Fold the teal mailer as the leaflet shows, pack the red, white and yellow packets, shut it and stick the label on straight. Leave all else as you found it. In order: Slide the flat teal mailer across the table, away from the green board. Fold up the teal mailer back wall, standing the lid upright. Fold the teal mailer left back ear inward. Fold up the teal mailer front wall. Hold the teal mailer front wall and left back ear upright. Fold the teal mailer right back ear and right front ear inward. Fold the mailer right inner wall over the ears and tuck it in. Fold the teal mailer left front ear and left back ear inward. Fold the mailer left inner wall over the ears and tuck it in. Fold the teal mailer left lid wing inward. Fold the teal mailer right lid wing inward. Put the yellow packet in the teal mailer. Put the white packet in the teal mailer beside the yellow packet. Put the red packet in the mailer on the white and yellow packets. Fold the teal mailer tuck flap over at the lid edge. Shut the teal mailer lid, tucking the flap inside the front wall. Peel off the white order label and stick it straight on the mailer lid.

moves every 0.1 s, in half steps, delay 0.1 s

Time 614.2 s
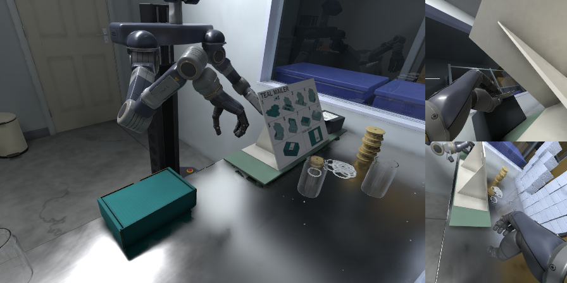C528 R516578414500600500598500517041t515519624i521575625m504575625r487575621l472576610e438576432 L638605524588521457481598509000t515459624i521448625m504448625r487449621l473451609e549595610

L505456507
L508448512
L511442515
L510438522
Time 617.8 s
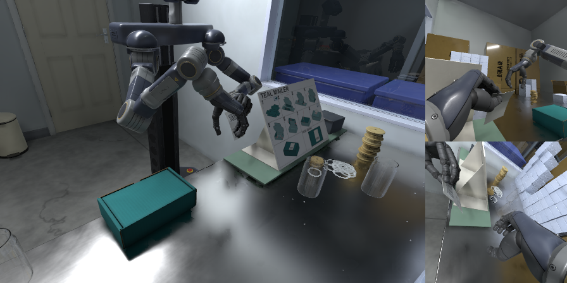C528 R516578414500600500598500517041t515519624i521575625m504575625r487575621l472576610e438576432 L525582465468534411451574546000t516459623i521448625m504449625r487450622l473451609e563588592

hold
hold
hold
hold
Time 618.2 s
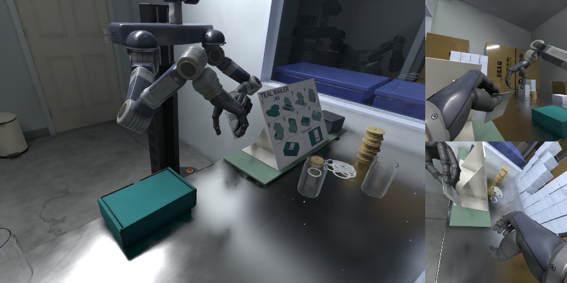C528 R516578414500600500598500517041t515519624i521575625m504575625r487575621l472576610e438576432 L525582465468533411451574546000t516459623i521448625m504449625r487450622l473451609e563589592

L502500502
hold
hold
hold
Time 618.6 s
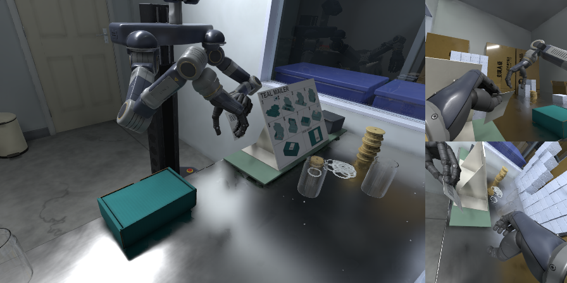C528 R516578414500600500598500517041t515519624i521575625m504575625r487575621l472576610e438576432 L526582465468533411451574545000t516459623i521448625m504449625r487450622l473451609e563589592

B500498500
B500491499
B499481498
B499471496
B499462495
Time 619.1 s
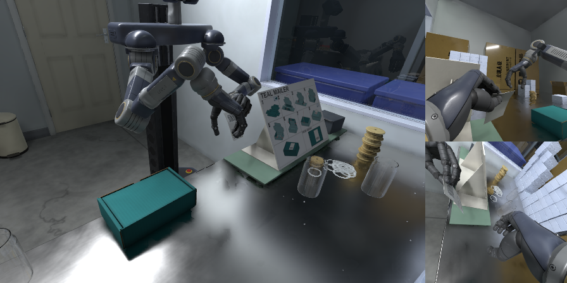C528 R513578412500600500599500517041t515519624i521575625m504575625r487575621l472576610e435576429 L523582463468533411451574545000t516459623i521448625m504449625r487450622l473451609e560589589

B499454494
B498447494
B498442493
B498438493
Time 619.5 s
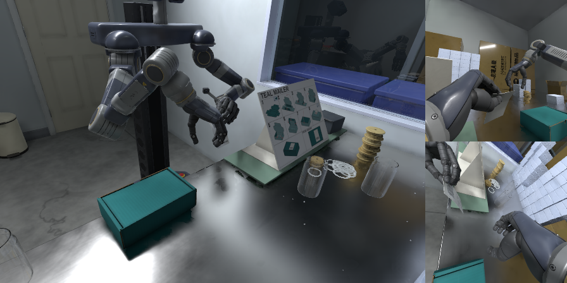C528 R496578396500600500599500515041t515519624i521575625m504575625r487575621l472576610e419576415 L507582447466533412452574546000t516459623i521448625m504449625r487450622l473451609e547589573

B498435492
B498434492
B498434492
B498436492
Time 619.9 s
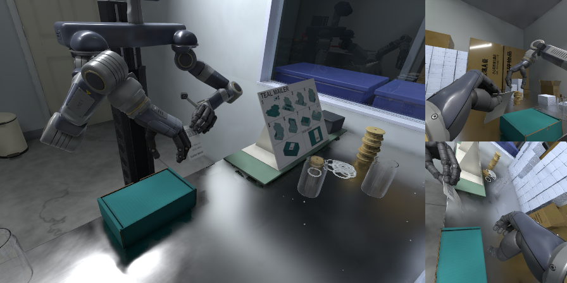C528 R472578375500600500599500513041t515519624i521575625m504575625r487575621l472576610e395576395 L484582425464533413453574548000t516459623i521448625m504449625r487450622l473451609e527589550

B498439492
B498444493
B498449494
B498457495
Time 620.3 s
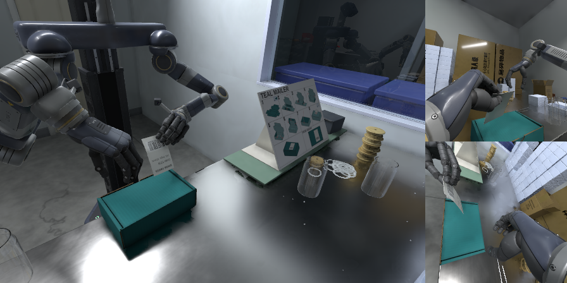C528 R448578355500600500599500511041t515519624i521575625m504575625r487575621l472576610e372576377 L461582405462534414454574549000t516459623i521448625m504449625r487450622l473451609e507589529

B499465496
B499474497
B499483498
hold
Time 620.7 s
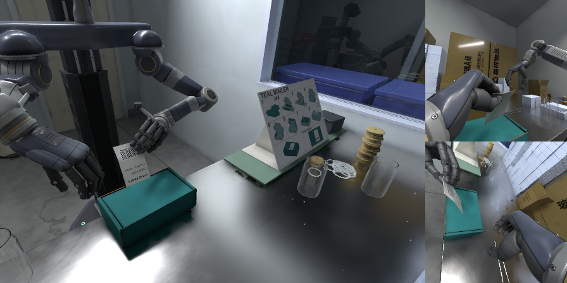C528 R434578343500600500600500509041t515519624i521575625m504575625r487575621l472576610e358576367 L448582393461534414455574549000t516459623i521448625m504449625r487450622l473451609e495589517

hold
hold
hold
hold
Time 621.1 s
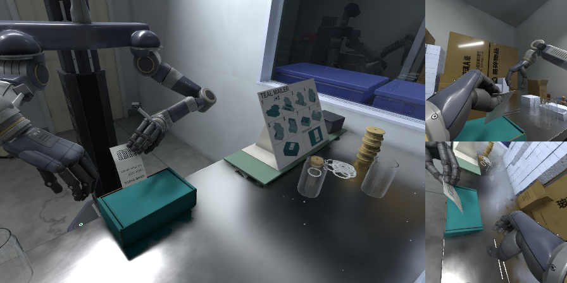C528 R433578343500600500600500509041t515519624i521575625m504575625r487575621l472576610e357576366 L447582393461533414454574549000t516459623i521448625m504449625r487450622l473451609e494589516

hold
hold
hold
hold
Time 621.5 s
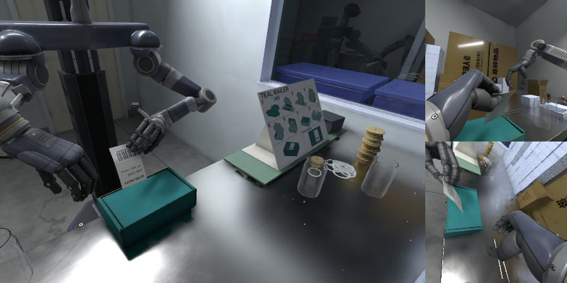C528 R432578342500600500600500509041t515519624i521575625m504575625r487575621l472576610e357576366 L447582392461533414455574549000t516459623i521448625m504449625r487450622l473451609e494589516

R541508510499486504500t500499500m500501500r500501500l500501500 L513502486502502498500
R582518519497472505500 L526504471503506496500e498504487
R600520521497466505500 L534506466503506496500e488520489
R598520522497466505500 L533506468505506497500e478530489
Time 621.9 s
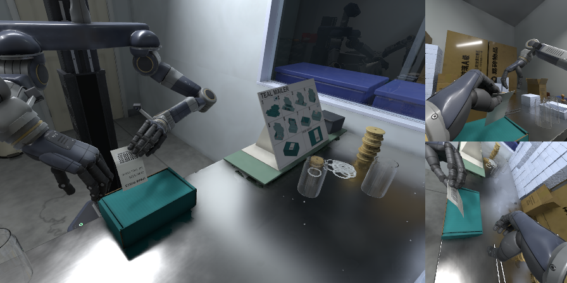C528 R441580344498600499598502520041t515519624i521575625m504575626r487576621l472577610e364574365 L449583389460535415457574551000t516459623i521448625m504449625r487450622l473451609e494589514

R590522529495466505500 L526504471503506495500e466542489
R585526534495466505500 L524506474503504495500e449558488
R579532541497466505500 L521510476503504496500t501490497e434568484
R576536546496466507500 L519510479500504498500e435560478
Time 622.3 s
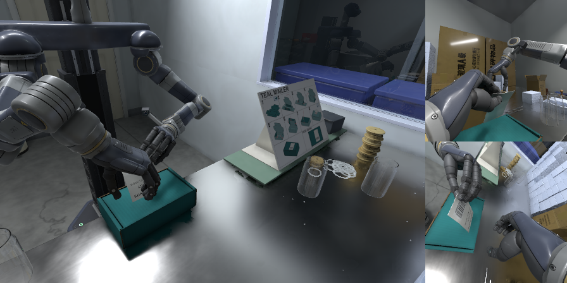C528 R462586350493600496589508545042t515518624i521575625m504576626r487576621l472577610e382566367 L456585382458539418461574555000t516459623i521448625m504449625r487450622l473451609e487598512

R574540548496468507500 L521514480503502496500e450540475
R568536545497470505500 L518512483503502496500
R539520528498480502500 L508506489
L500500498
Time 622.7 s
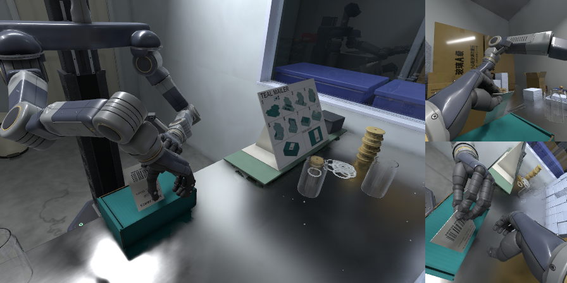C528 R479594360489599491574514566042t515518624i521575625m504576626r487576621l472577610e400559375 L461588377456542420465574558000t516459624i521448625m504449625r487450622l473451609e476607508

L498496502500500500500
hold
R498500502 L498498502
R500500502
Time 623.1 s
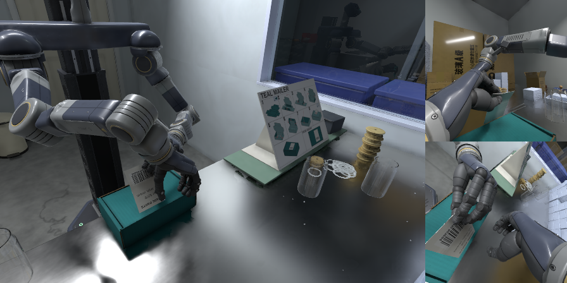C528 R480595361490599491572514568042t515518624i521575625m504576626r487576621l472577610e401559376 L461588377456542421465573558000t516459624i521448625m504449625r487450622l473451609e476607507

hold
L496498501
hold
hold
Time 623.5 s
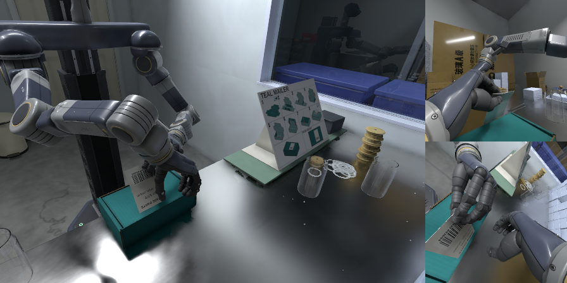C528 R480595361490599491572514568042t515518624i521575625m504576626r487576621l472577610e402559376 L461588377456542420465573558000t516459624i521448625m504449625r487450622l473451609e476607507

hold
L498510502
L493520505500502500500
L487520512
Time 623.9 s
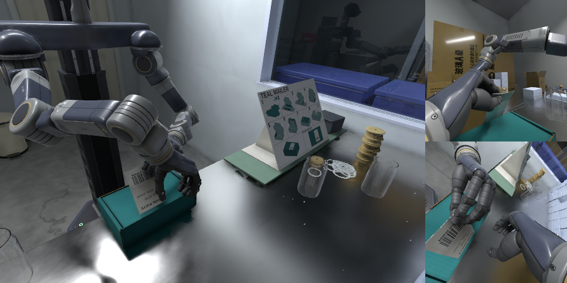C528 R480595361490599491572514568042t515518624i521575625m504576626r487576621l472577610e402559376 L461590377456542421465573558000t516459624i521448625m504449625r487450622l473451609e475608507

L484516517502500500500
L482520519504500503500
L481526521
L481530521504500503500
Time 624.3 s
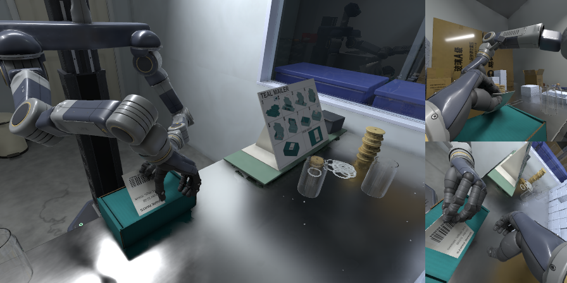C528 R480595361490599491572514568042t515518624i521575625m504576626r487576621l472577610e402559376 L458594380455542421464572559000t516459624i521448625m504449625r487450622l473451609e469611510

L484532517504500503500
L487532512
L490528508502500502500
L495514505
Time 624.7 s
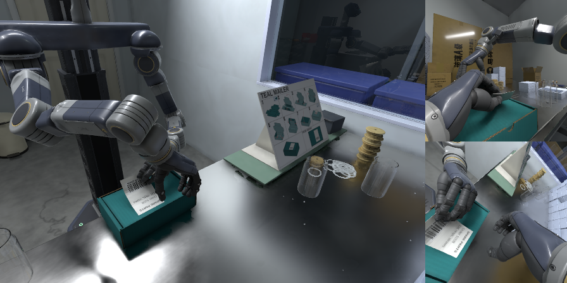C528 R480595361490599491572514568042t515518624i521575625m504576626r487576621l472577610e402559376 L455602383454542422463570560000t516459624i521448625m504449625r487450622l473451609e459615513

L497504504
hold
hold
R462506505
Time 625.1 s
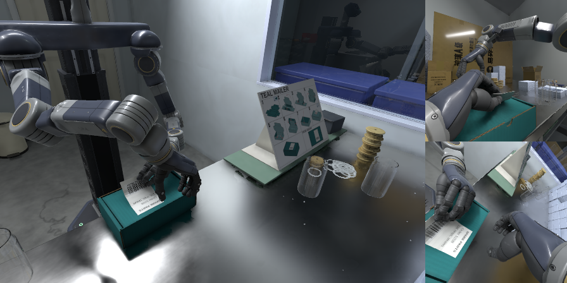C528 R480595361490599491572514568042t515518624i521575625m504576626r487576621l472577610e402559376 L454603384454542422462570561000t516459624i521448625m504449625r487450622l473451609e456616514

R425514509
R412520509
R418522510500498500500
R433528509
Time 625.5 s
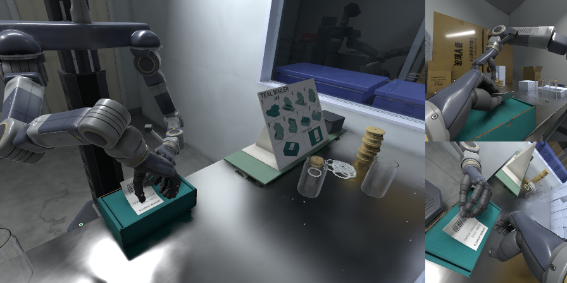C528 R465599362490599490572514568042t515518624i521575625m504576626r487576621l472577610e389569372 L454603384454543422462570561000t516459624i521448625m504449625r487450622l473451609e457616514

R450534506
R473534505
R491530502e487512502
R498528502
